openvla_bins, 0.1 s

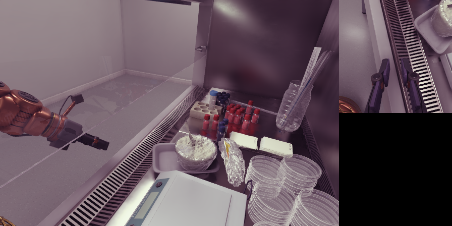R -208 95 590, 60 43 67, 76 -4 -65, 21. Camera 439, 4 -89 -46

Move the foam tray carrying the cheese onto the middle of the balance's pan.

133 126 128 124 141 130 56
